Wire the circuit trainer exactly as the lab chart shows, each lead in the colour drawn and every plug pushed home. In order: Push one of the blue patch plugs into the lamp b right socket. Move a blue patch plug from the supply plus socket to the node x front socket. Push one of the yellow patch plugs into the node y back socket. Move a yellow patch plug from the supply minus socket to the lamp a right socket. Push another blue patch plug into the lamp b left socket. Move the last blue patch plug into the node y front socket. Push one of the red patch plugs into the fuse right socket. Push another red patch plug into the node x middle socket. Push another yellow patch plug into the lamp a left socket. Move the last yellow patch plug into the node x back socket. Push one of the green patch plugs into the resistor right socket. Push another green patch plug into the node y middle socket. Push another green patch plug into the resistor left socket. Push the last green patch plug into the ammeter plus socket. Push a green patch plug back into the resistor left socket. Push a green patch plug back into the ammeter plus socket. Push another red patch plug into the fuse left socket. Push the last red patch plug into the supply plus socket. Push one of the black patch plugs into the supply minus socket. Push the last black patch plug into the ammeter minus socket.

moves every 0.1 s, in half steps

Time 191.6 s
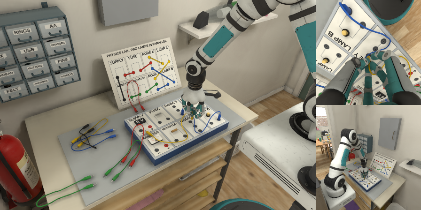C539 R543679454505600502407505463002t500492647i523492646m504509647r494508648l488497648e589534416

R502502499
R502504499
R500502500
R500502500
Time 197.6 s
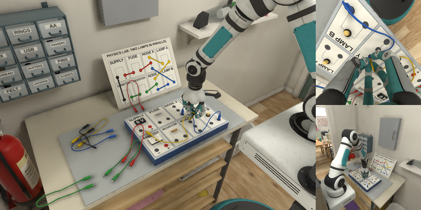C539 R543680456504600502407505463000t500492647i523492646m506512649r499502643l487497649e588535418

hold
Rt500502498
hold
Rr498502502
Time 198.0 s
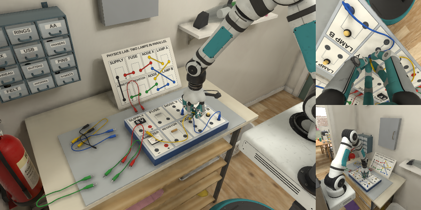C539 R543680456505600502407505463001t500491647i523492646m508511649r499503643l487497649e588535418

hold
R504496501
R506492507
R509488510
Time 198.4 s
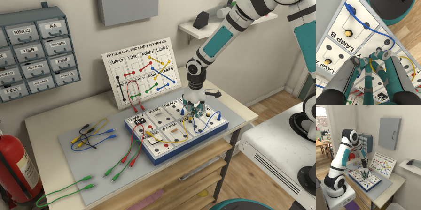C539 R544679457505600502407505463001t500491647i523492646m508511649r499503643l487497649e588535418

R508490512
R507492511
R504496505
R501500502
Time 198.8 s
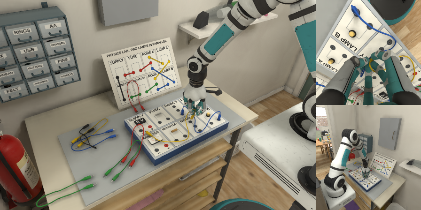C539 R545678458505600502407505463001t500491647i523492646m508511649r499503643l487497649e590534418

hold
hold
hold
hold
R504500499
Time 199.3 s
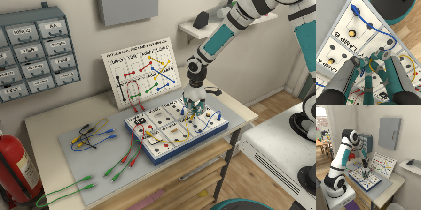C539 R544679459505600502407505463001t500491647i523492646m508511649r499503643l487497649e589535418

R502502499
R500504500
R499502498
R499502498
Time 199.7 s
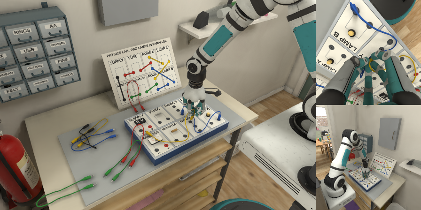C539 R544680458505600502407505463001t500491647i523492646m508511649r499502643l487496649e589535419

R502502499t500503499
R502502499
R498502494
R495502489
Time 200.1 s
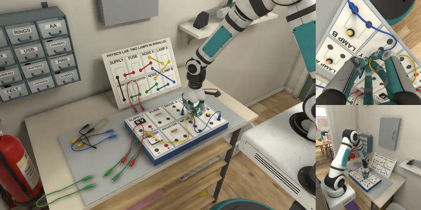C539 R543680458505600502407505463001t500491647i523492646m508511649r499503643l487496649e588536419

R494500485
R496500485
R496500487
R497500488
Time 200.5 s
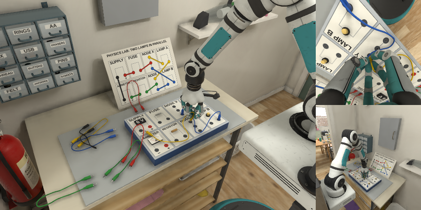C539 R542681455505600502407505463001t500491647i523492646m508511649r499503643l487496649e587536418

R498498492
hold
hold
hold
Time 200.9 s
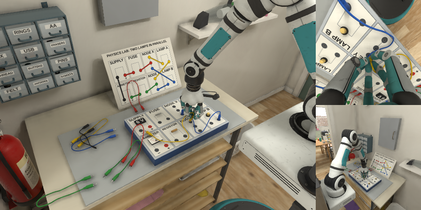C539 R541681454505600502407505463001t500491647i523492646m508511649r499503643l487496649e587536417

hold
hold
hold
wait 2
Ri492503500
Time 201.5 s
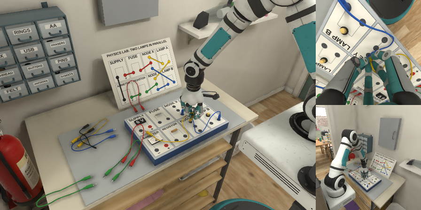C539 R541681454505600502407505463001t500491647i523492646m508511649r499503643l487496649e587536417

hold
Ri492503500
Ri492503500
Ri492503500
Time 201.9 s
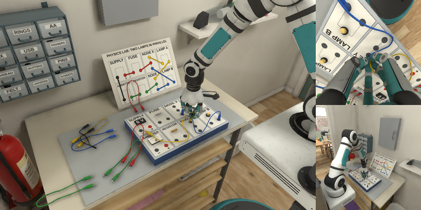C539 R541681454505600502407505463001t500491647i517494648m508511649r498503643l487496649e587536417

hold
Ri492503499
Ri492503498
Rt500504498i491504498
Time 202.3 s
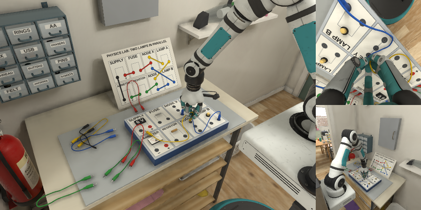C539 R541680454505600502407505463001t500491647i516495650m507511649r498503644l487497649e587535417

Rt500506496
Rt500509495
Rt500510493
Rt500511492
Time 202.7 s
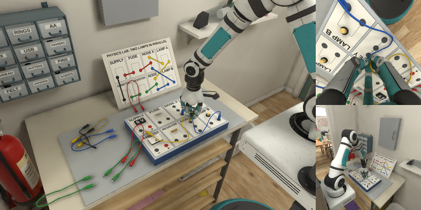C539 R541680454505600502407505463001t500492646i515496651m507511649r498504644l487497649e587535417

Rt500507496i495501497m498496497l504500497
Rt500503499i488503494m496493497l507501497
Rt500502500i487502494
hold
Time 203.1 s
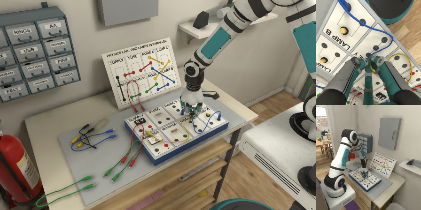C539 R541680454505600502407505463002t500493646i515496651m507512649r497505645l487497649e587535417

Rt500503499m495491494
Rt500504498i488503494m494489493
Rt500505496
hold
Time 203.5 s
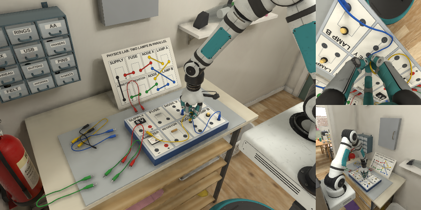C539 R541680454505600502407505463001t500493646i514496651m507511648r497504645l487497649e587535417

Rt500506496
hold
hold
Rt500501500i504498500m497494497
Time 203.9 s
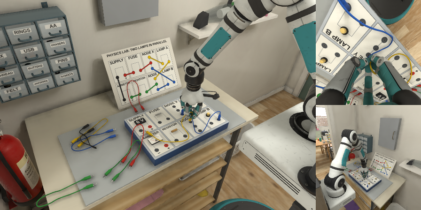C539 R541680454504600502407505463001t500493646i514496650m507511648r497504645l487497649e587535417

Rt500502500i491502495
Rt500503499
Rt500505498i490502495m496494496
Rt500506496m494491494
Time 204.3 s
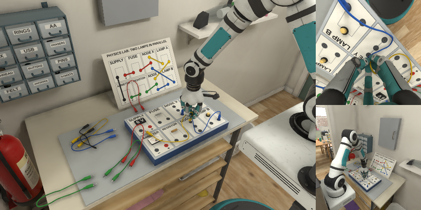C539 R541680454505600502407505463001t500493647i515496650m507511649r497504645l488497649e587535417

Rt500507496
Rt500507495
Rt500501499
Rt500502499
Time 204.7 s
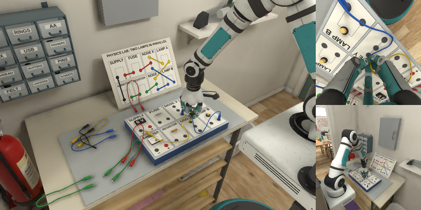C539 R541681454504600502407505463001t500492646i515496650m507510648r497504645l488497649e587535417

hold
Rt500504498
Rt500506497
Rt500507496
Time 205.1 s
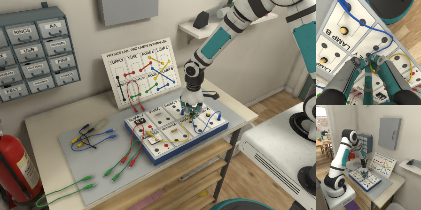C539 R541681454505600502407505463001t500492646i515495650m507510648r497504645l488497649e587535417

hold
R502496499
R502488499
R502482499t500501500
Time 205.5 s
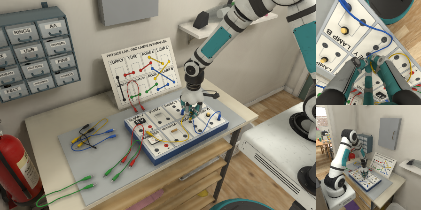C539 R541679454505600502407505463000t500494646i515496649m506510648r497505645l488497649e587535417

R504478499
R504482499t500501499
Rt500503498i491502495
Rt500504497
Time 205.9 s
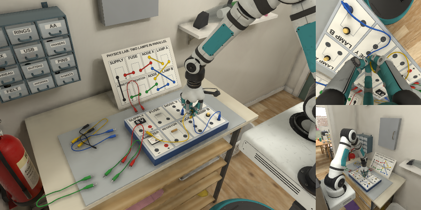C539 R541677454505600502407505463000t500493646i514496649m507510648r497504645l488497649e589534416

hold
hold
R502498499t500502500i508497500
hold
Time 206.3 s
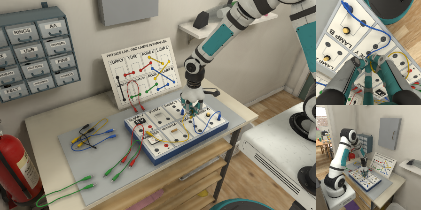C539 R541677454505600502407505463000t500492646i517495649m507509648r497504645l488497649e589534416

Rt500504499i508497500
Rt500503498i506498501
Rt500502499i502499500
Rt500501499i500500499
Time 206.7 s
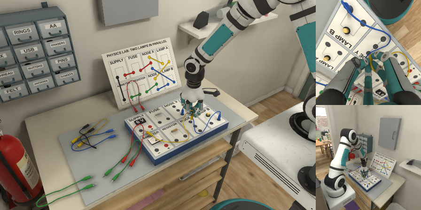C539 R541677454505600502407505463000t500492647i523492649m508508647r496505645l487497649e589534416

Ri500500498
Ri500500498
hold
hold
R500506506
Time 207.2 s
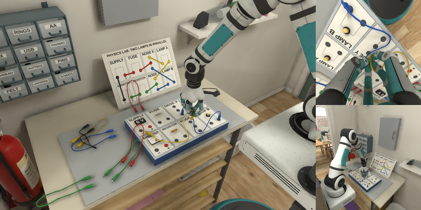C539 R541677454505600502407505463000t500492647i523493647m508507647r496505645l487496649e589534416

R495512512
R492518517
R492518515
R496512507
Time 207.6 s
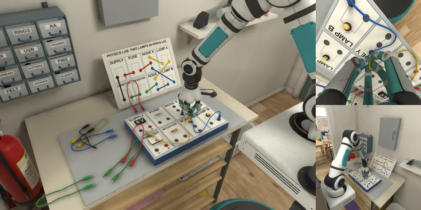C539 R539681458505600502407505463000t500492647i523493647m508507647r496505645l488496649e586537419

R499504502
R502500499i501500500
hold
Ri502500499
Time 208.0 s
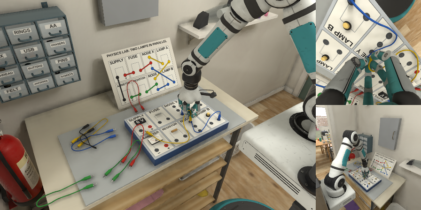C539 R539681458505600502407505463000t500492647i523492647m508506647r496505645l488496649e585537419

hold
hold
Ri500500501
R505500503i499500501
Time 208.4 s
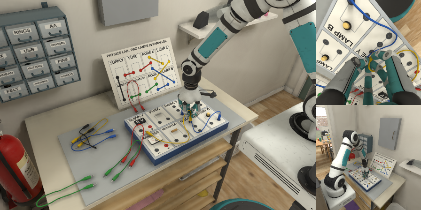C539 R539681458505600502407505463000t500492647i525492646m508506647r496505645l488496649e585537419

R508504508
R509506510
R505506505
R502506501i498500499
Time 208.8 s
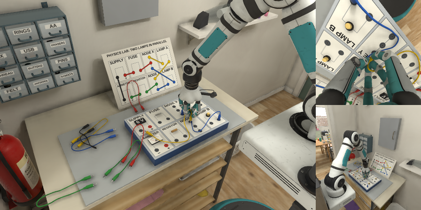C539 R540682459504600502407505463000t500491647i524493647m507506647r496505645l488496649e585538420

R501506498i497500499
R501508498i496500499
R501508498t500504497
R505506495t500506496i496500499
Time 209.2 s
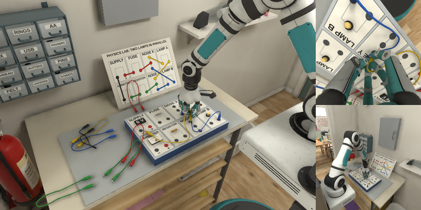C539 R539683459505600502407505463000t500492646i523491647m507506646r495505646l488496649e584538421

R507502488t500504498i496502499
R510500483t500504498i496504499
R512500482t500503499i496506499
R510496483i496507498
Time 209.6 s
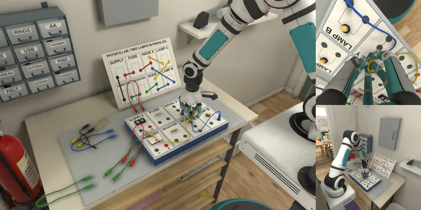C539 R541683456505600502407505463000t500492646i524492647m506507647r495505646l487496649e585537420

R510496483t500504498i496508497
R506498486i495507496
Rt500502499i493505495l507502496
Ri493502495
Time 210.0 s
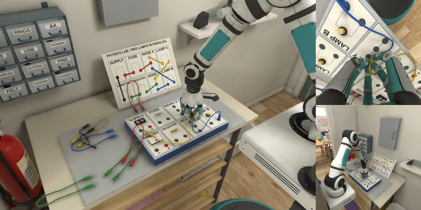C539 R541683454505600502407505463001t500493646i524496646m506508647r494506646l487496649e586537418

Rt500501499i491498496
Ri491496496
Rt500502499i490495497
Rt500504498i491496498
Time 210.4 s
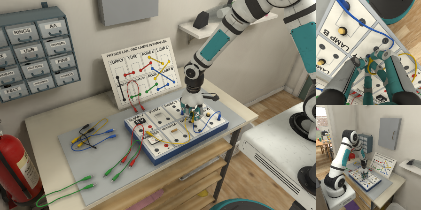C539 R541683454505600502407505463001t500492646i523490646m507507647r495505646l487496649e586537418

Rt500506497i491499499
Rt500507496i492503499
Rt500507496i493508499
Ri499508499m497498498l506502497
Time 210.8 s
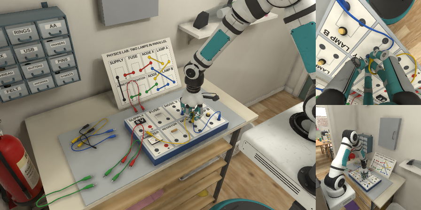C539 R542683454505600502407505463000t500494646i522489648m507507647r495506646l487496649e586537418

Ri494509500l507502497
Rt500505497i495511500
Rt500504498i495511500
Rt500501499i494509500m497496498
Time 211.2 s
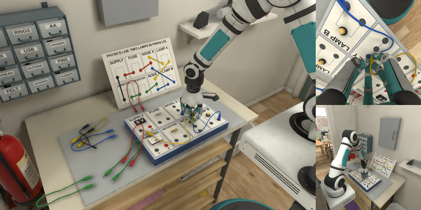C539 R541683454505600502407505463001t500494645i524496651m507509647r495507647l488497649e586537418

Rt500501500i493505500m497496498
Rt500500499i490501499
Rt500501500i487499497
Rt500501500
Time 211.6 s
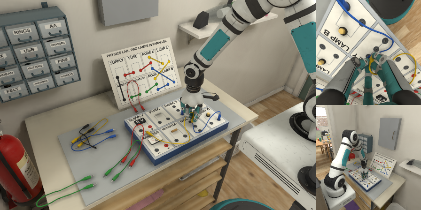C539 R542683454505600502407505463002t500493646i524495653m507508647r495507647l488496649e586536418

hold
Rt500502499
Rt500503498
Rt500503497
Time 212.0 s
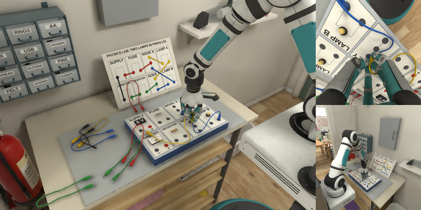C539 R541683454505600502407505463001t500494646i524494653m507508648r495507647l488496649e586536418

Rt500502497
R504490499
R504478499
R504470499
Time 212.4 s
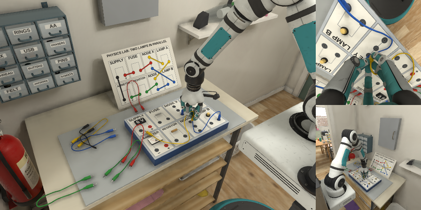C539 R542681454505600502407505463001t500493645i523494653m507509648r495507647l488496649e587535417

R504470499
R502480499
R502492499
hold
hold
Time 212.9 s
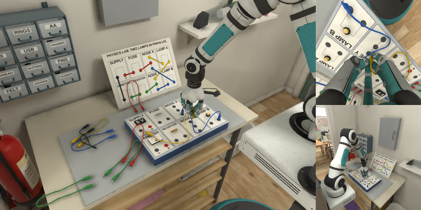C539 R542677454505600502407505463001t500493645i523494653m507509648r495507647l488496649e589534416

R489498497
R473500493499500502500
R462500490499500504500
R458502489497500505500
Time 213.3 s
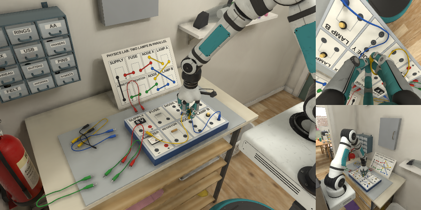C539 R536677453503600501407504463001t500493645i523494653m507509648r495507647l488496649e587535416

R459506488497500505500
R466512491499500504500
R480516495499500504500
R495518497
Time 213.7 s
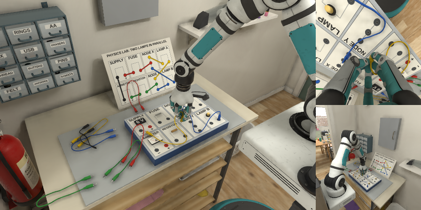C539 R529680451501600500407501463001t500493645i523494653m507509648r495507647l488496649e582538416

hold
R502502499
hold
hold
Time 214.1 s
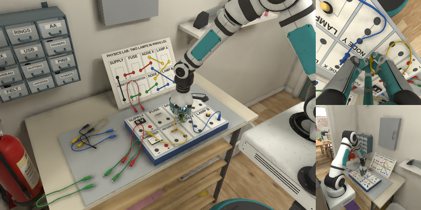C539 R528681451500600500407500463001t500493645i523494653m507509648r495507647l488496649e582538417

hold
Rt500490503i506497500m501503499r497505500l497499499
Rt500483504i497499498
Rt500483503l498499499
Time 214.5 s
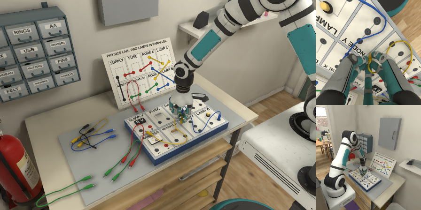C539 R528681451500600500407500463013t500482648i523492652m508511647r493510646l486495648e582538417

Rt500490502l500500498
Rt500503499
Rt500508499l501500499
Rt500509499
